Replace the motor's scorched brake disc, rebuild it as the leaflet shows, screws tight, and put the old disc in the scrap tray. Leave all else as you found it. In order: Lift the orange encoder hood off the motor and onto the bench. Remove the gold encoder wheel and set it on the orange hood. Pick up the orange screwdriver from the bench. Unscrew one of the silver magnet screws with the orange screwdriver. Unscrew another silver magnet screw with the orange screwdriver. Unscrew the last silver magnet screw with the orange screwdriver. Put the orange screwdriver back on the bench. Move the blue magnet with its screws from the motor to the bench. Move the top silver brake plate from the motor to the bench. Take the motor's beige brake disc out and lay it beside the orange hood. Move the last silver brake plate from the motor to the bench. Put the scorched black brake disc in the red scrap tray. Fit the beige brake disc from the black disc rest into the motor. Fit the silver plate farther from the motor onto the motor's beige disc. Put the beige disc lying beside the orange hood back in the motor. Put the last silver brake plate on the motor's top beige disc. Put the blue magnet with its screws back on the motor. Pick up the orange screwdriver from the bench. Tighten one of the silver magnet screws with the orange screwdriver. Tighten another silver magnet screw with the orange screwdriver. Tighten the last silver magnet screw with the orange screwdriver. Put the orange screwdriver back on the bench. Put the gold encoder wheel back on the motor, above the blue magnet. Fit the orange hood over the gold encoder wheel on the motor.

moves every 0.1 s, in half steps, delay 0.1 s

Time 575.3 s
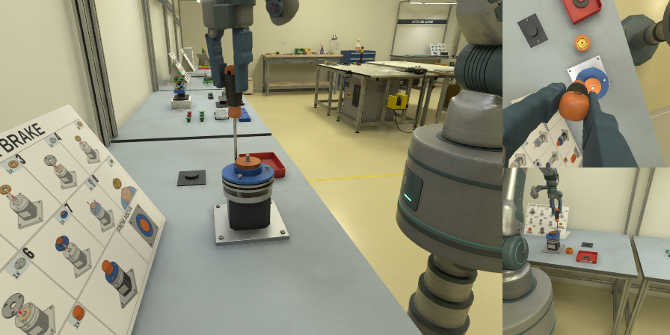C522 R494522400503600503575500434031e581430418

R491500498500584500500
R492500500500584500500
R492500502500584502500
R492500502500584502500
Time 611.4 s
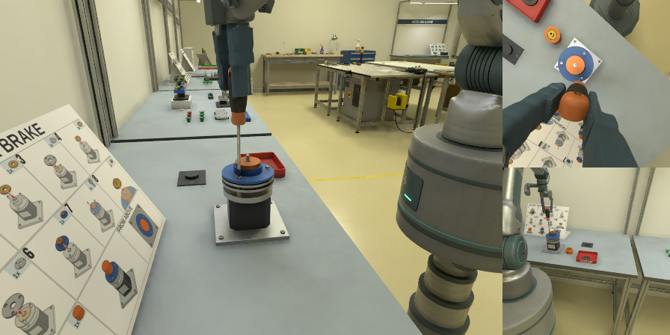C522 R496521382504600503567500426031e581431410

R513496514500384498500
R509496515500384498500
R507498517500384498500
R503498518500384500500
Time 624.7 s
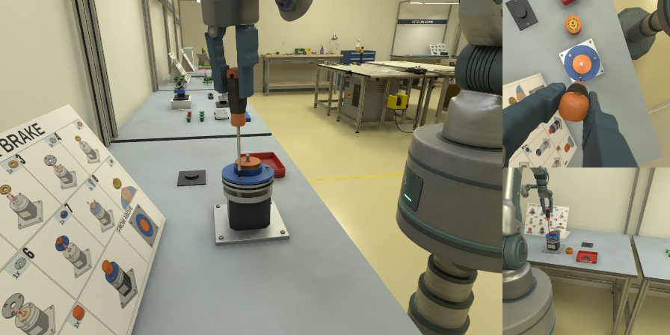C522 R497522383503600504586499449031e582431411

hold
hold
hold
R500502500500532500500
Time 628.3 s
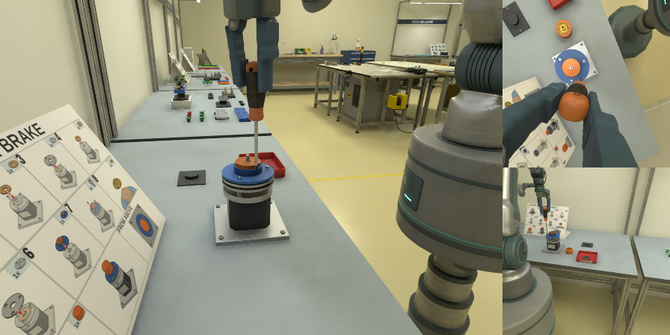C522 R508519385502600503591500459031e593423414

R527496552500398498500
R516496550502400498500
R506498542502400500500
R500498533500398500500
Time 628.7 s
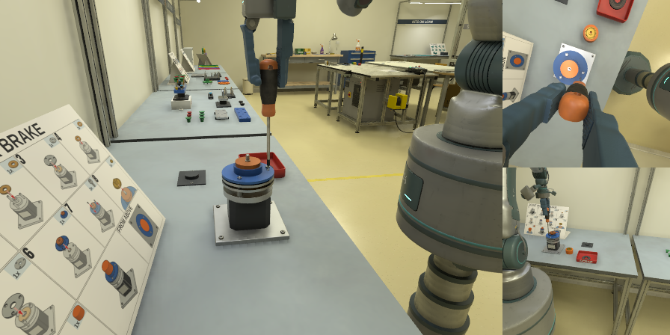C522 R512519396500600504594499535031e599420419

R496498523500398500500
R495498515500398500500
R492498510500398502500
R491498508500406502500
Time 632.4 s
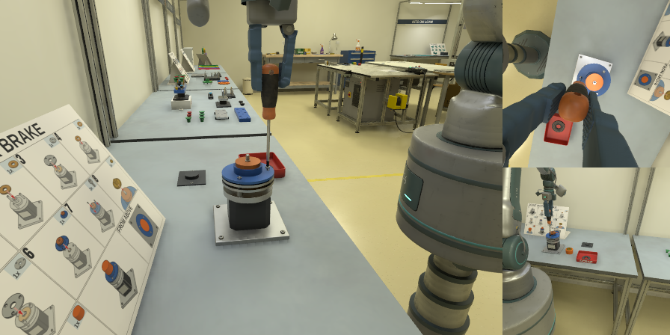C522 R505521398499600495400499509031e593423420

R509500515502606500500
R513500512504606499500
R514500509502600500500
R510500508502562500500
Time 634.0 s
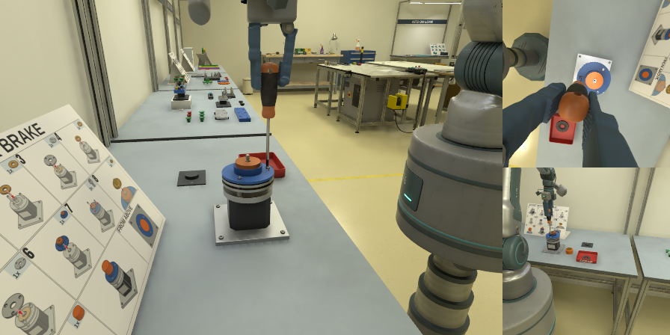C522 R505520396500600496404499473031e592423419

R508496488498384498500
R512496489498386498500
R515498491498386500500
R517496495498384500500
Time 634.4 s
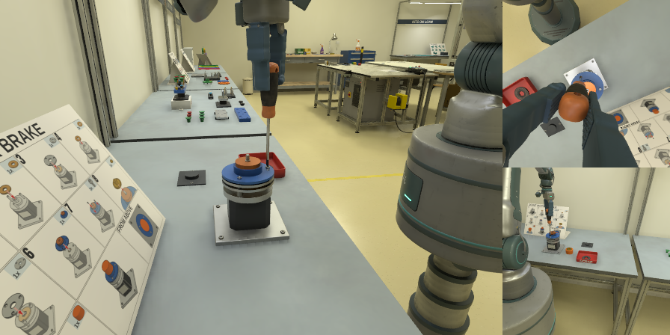C522 R506520394503600498459499409031e592424418

R518496497498384498500
R518496500498384498500
R517498505500384498500
R518498509500384498500
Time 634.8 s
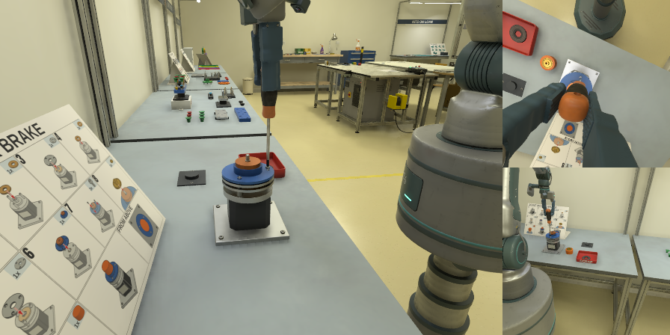C522 R510520393504600501545499411031e593423417

R516498511500384498500
R513496514498384498500
R511496514500384498500
R507498517500386498500
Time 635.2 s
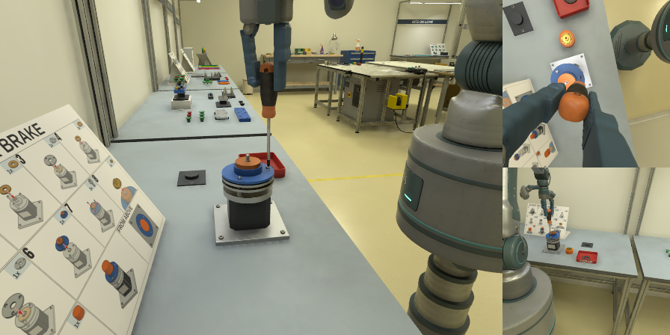C522 R512520396502600504598499479031e597421418

R505498517502386498500
R502498518502384498500
R499498516502388498500
R498498513502412498500
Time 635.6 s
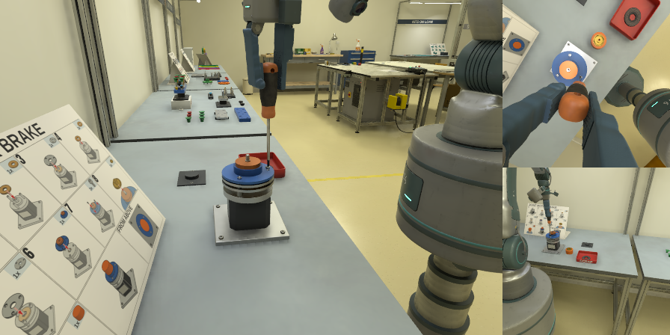C522 R512520399498600504579499561031e599420419

R500498508502442500500
R501502506502470500500
R503504504500496498500
R506504499500530498500
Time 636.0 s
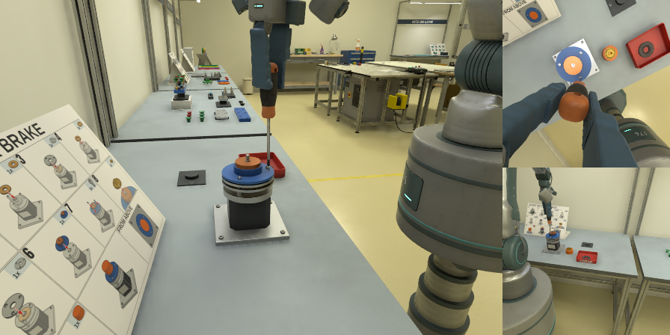C522 R511520400497600504560499580031e599420420

R509504494502562500500
R510504490502590500500
R508504488500608500500
R504504487500616498500
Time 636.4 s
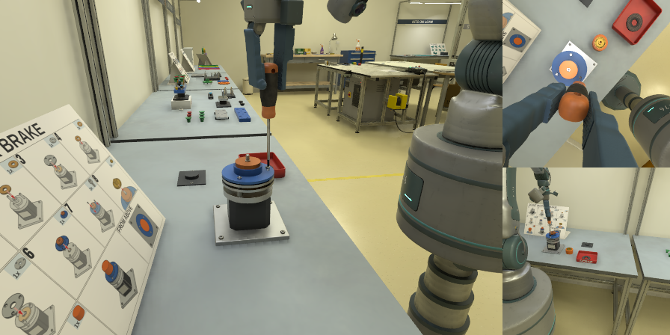C522 R512521397499600505595499530031e598420418

R503500485500616498500
R499500486500616500500
R497500486500616500500
R492498489498614500500
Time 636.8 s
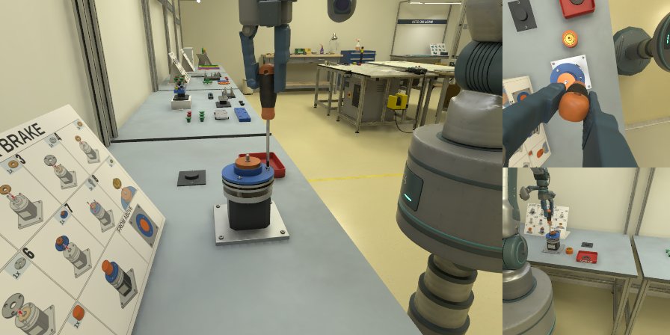C522 R511521394504600505584499446031e594422417

R491498494498614500500
R489498496498616502500
R487498498500616502500
R488498502500614502500
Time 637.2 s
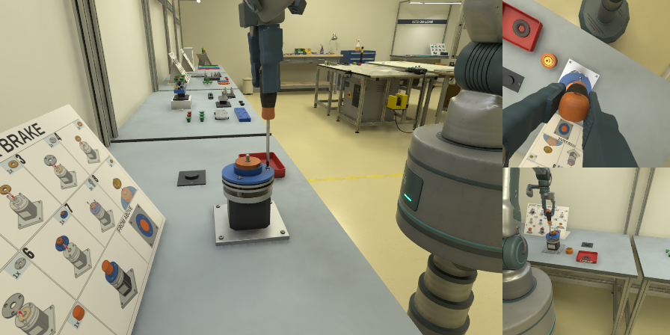C522 R508521393506600500512499401031e591424417

R489498506500612502500
R490498510503614504500
R490498512502614502500
R493498516502614502500
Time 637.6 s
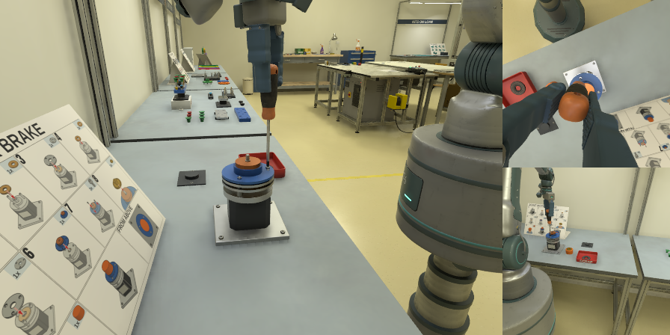C522 R505521395504600496432500426031e590424418

R497498517504614501500
R502498518504614501500
R503498518504612501500
R507498517504612499500
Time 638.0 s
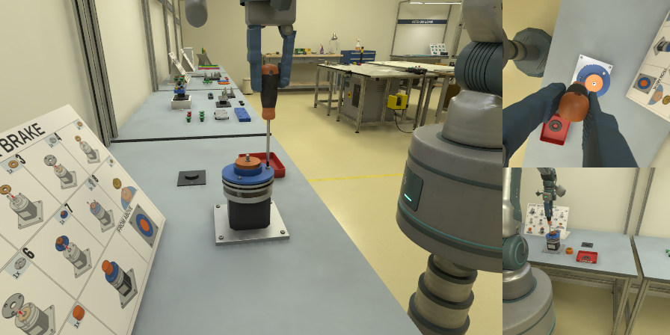C522 R505521398499600494400499504031e593423420

R511500516506614499500
R515500513506614499500
R515500513504604497500
R510500508504564497500
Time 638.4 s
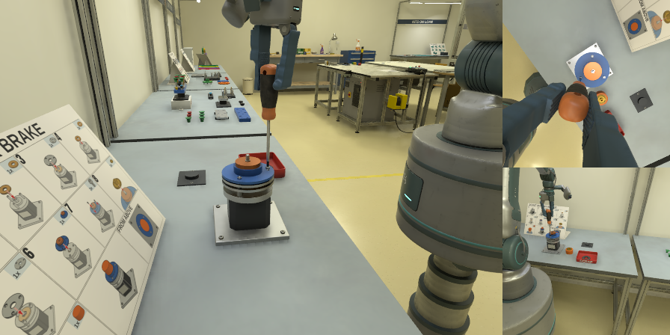C522 R507521400495600497437499577031e596421421

R507500505504522497500
hold
hold
R503496504
R500494502502492498500
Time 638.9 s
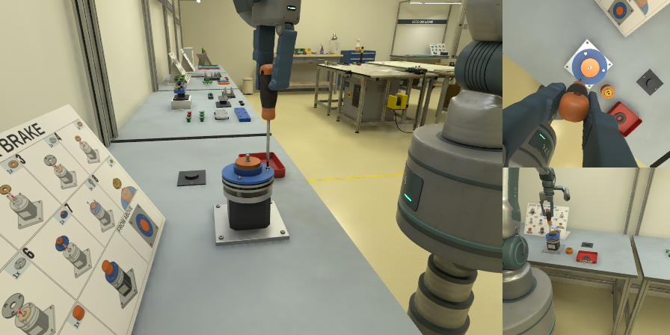C522 R507521400495600498445499584031e596421421

R496492499502450498500
R493494493502406500500
R494496489500386500500
R495498487498384500500
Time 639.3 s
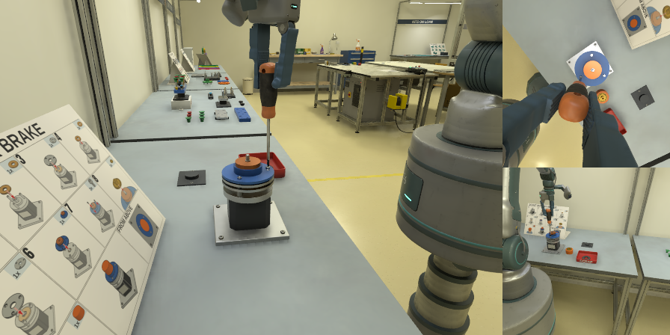C522 R505520399498600497413500549031e594422420

R498498488498384500500
R502498487498384500500
R506496487498384500500
R510496488498384500500
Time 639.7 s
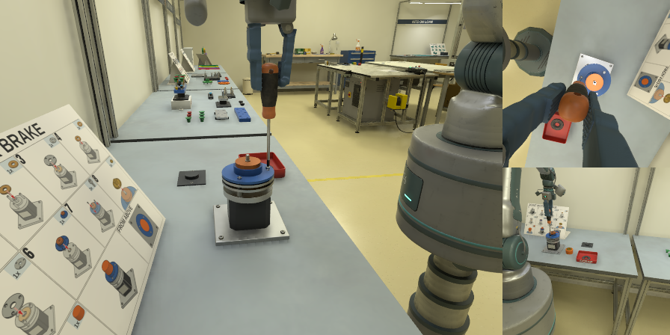C522 R505521396502600496407500463031e591424419

R512496489498384498500
R515496491498384498500
R517498493496384499500
R518498497496384499500
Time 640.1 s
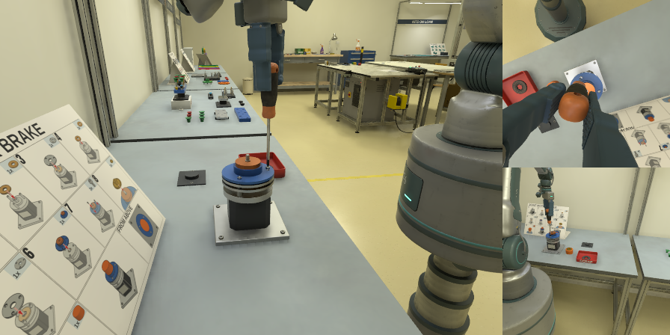C522 R507520393504600499470500405031e592424417

R519496502498384498500
R519496504498384498500
R518496507498386498500
R516496511500386498500
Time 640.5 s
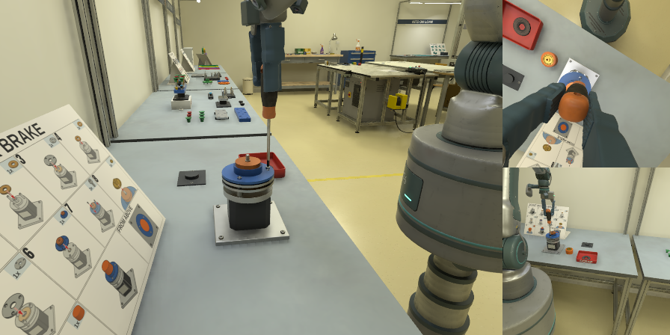C522 R510520393504600501555499417031e594422417

R513498514500384500500
R511498516500384498500
R507498517500384498500
R503496518502384498500
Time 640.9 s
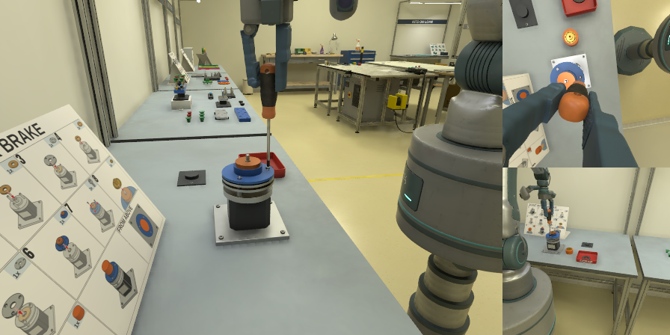C522 R512520396501600504599499489031e597421418

R502496518502384498500
R499498516502388498500
R498498513500412498500
R500498510500442498500
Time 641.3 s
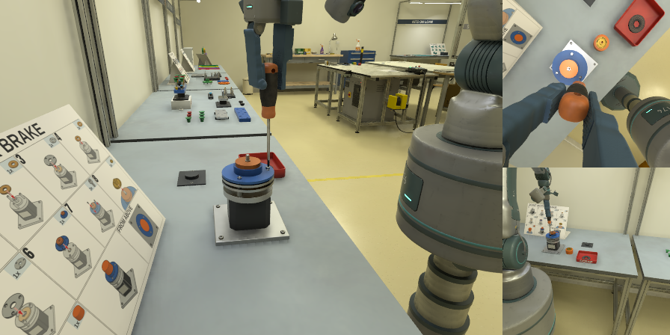C522 R512520399498600504574499568031e599420419

R501502506502472500500
R502506502502496500500
R506506499502530500500
R507504496500562500500
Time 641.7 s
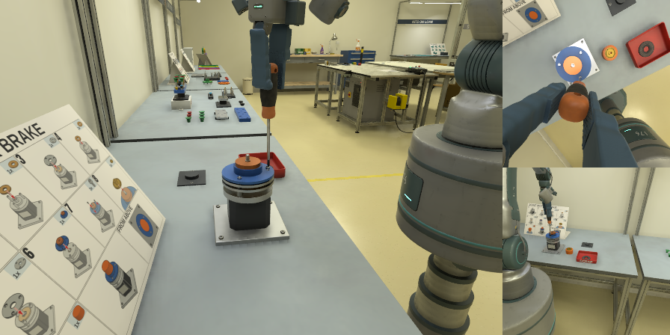C522 R511520400497600504563499578031e599420419

R508504490500590500500
R510502488502608498500
R507500484502614498500
R503500485500614500500
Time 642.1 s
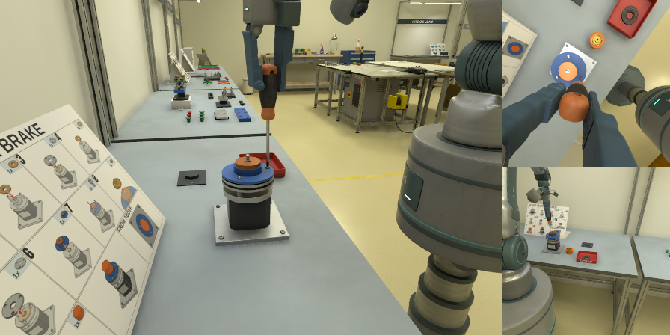C522 R512521397500600505598499519031e597421418

R499500486500614500500
R496500489498616500500
R492500489498616500500
R488498492500614500500
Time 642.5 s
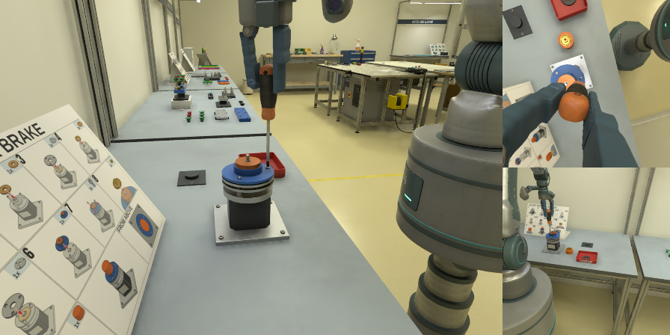C522 R511521394504600504578499437031e594423417

R487500496500614502500
R488498500500614502500
R489498504501616504500
R487498507501614504500
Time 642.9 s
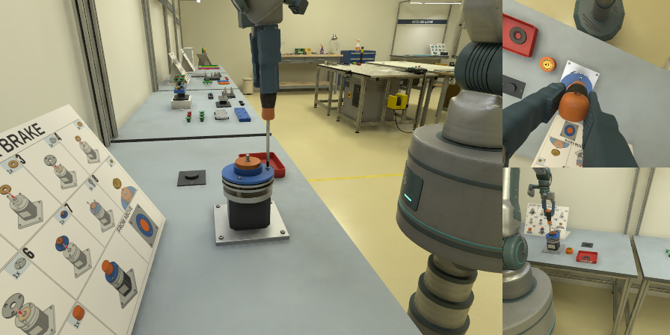C522 R508521393506600500502499400031e591424417

R490498510502614502500
R490498512502614502500
R495498515504614501500
R497500517504614501500
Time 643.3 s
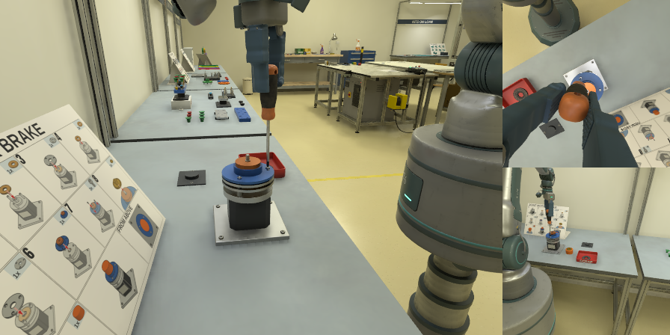C522 R505521395503600495425500434031e591424419

R502498518504612501500
R504500520504612501500
R508500519504614499500
R509500517504614499500
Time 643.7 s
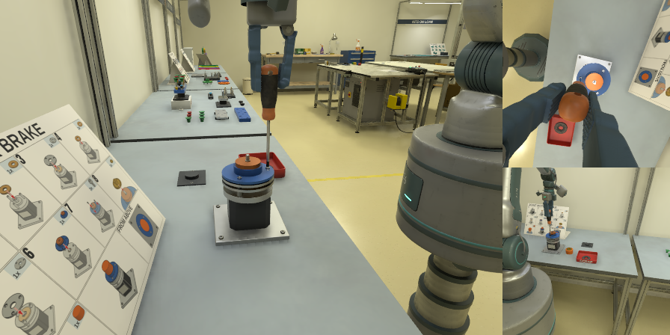C522 R505521398498600494401499515031e594422420

R513500514506612497500
R514500511506604497500
R512500508504566497500
hold
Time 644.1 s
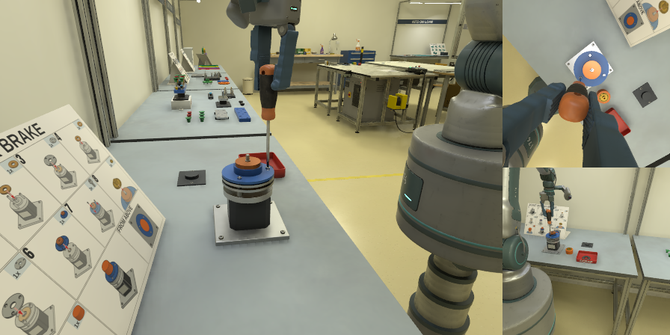C522 R507521400496600498442499581031e596421421

hold
hold
R505496503
R502494502502492500500
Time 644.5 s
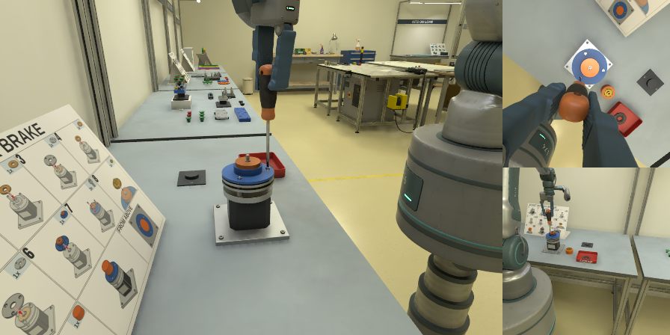C522 R507521401496600498445500584031e596421421

R498492498502450500500
R493492493502406498500
R492496489500386498500
R493498485498384500500
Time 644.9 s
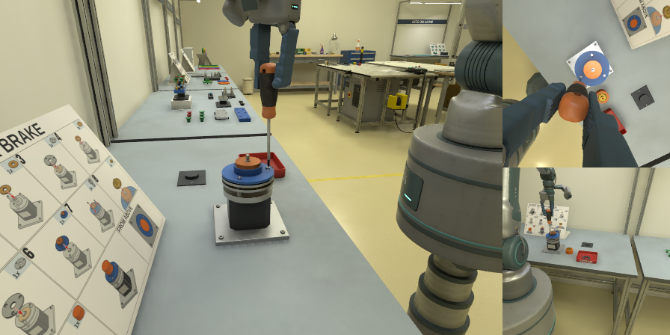C522 R505520399499600498413500549031e593423420

R499498484496384501500
R503498485496384501500
R506498487496384501500
R507498486496386501500
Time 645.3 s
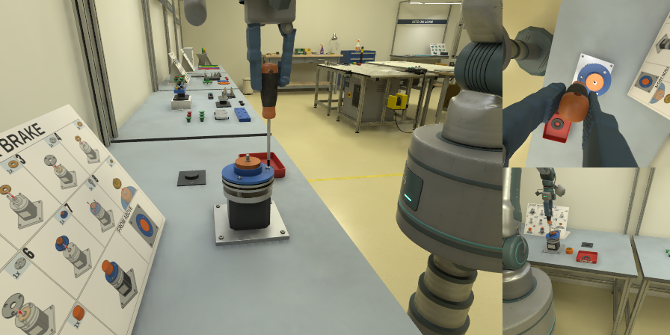C522 R505521396502600497407501463031e591424418

R512498487496386501500
R515496491496384499500
R517496495498384498500
R518496498498384498500
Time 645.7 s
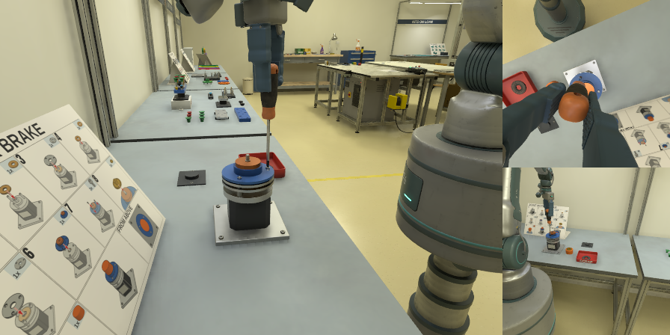C522 R507521393504600498470500405031e591424417

R519496502498384498500
R519496504498384498500
R518496507498384500500
R516498511498384500500
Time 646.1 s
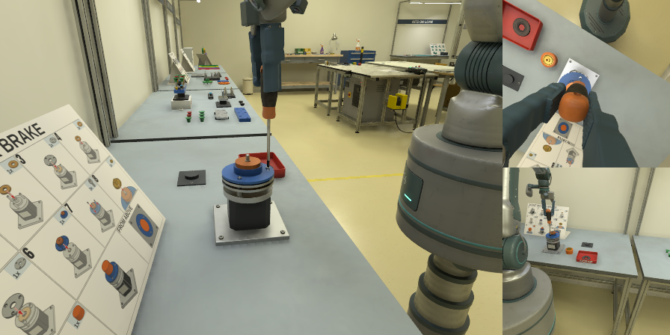C522 R510521393504600502555499416031e594422417

R515498515500384498500
R511496516500384498500
R507496517500384498500
R503498518500384498500
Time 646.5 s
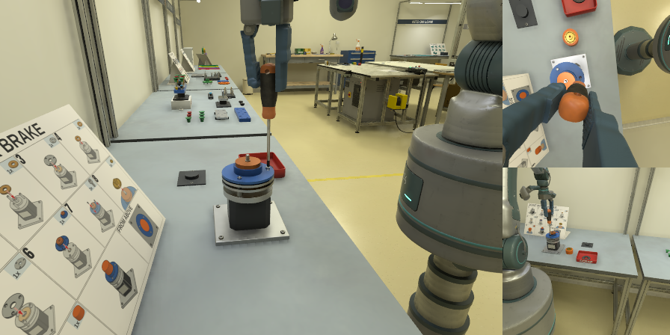C522 R512520396501600504599499490031e597421418

R502498518502384500500
R499498516502390500500
R498498513502414498500
R498498509500442498500
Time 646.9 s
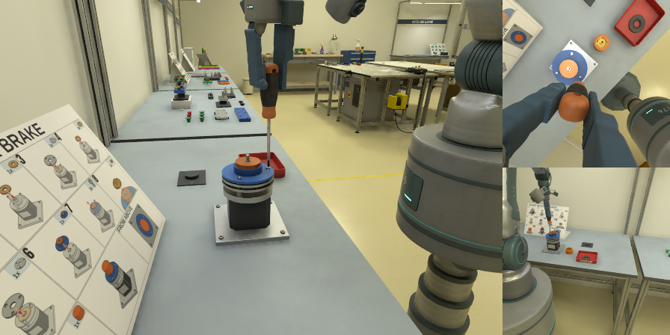C522 R512520399498600504574499567031e599420419

R501502506502470500500
R505504503502496500500
R508504498502530498500
R509502496502562498500
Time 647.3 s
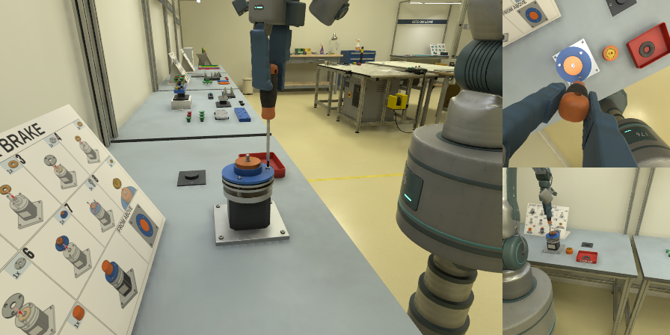C522 R511521400497600504563499578031e599420419

R509502492502590498500
R510502488502608498500
R507500484502614498500
R503500485500614500500
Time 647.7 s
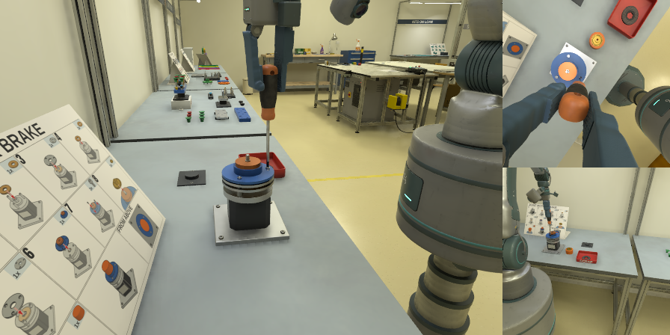C522 R512521397500600505598499519031e597421418

R499500486500616500500
R495500487498616500500
R492498489498616500500
R488498492498616500500
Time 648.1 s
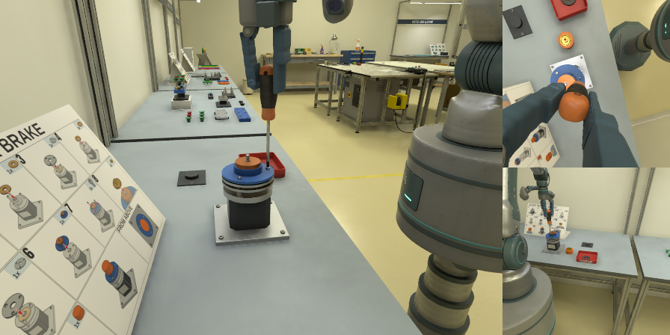C522 R511521394504600504578500438031e594423416

R487498496498616502500
R487498498500614502500
R486498503501614504500
R487498507501614504500
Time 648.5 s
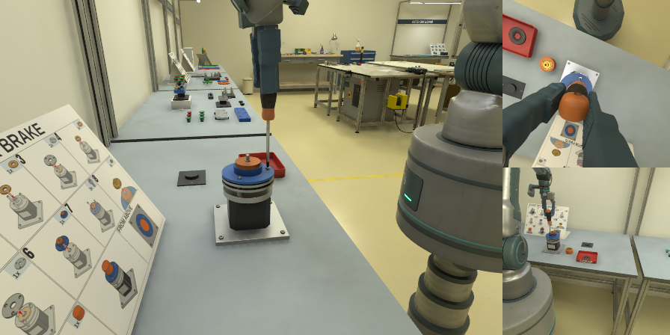C522 R508521393506600500502500400031e591424417

R488498511501614504500
R490498512502612502500
R493498516504612501500
R497498517504614501500
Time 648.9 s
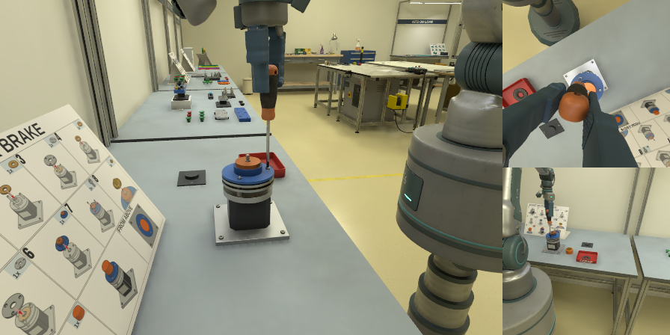C522 R505521395504600495425500434031e590424419

R502498520504614501500
R504498520504614501500
R508500519504612499500
R511500516506612499500
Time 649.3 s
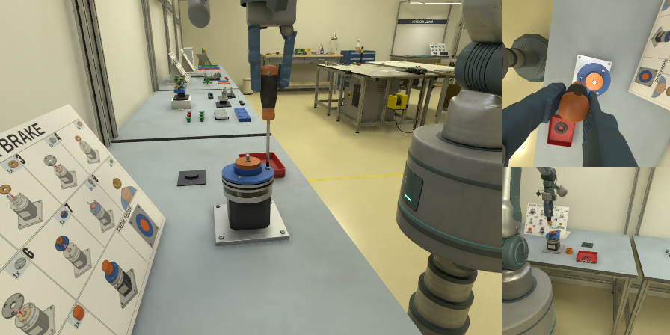C522 R505521398498600494401499515031e593422420

R515500513506614499500
R515500513504606497500
R512500510504564497500
R507500505504522497500
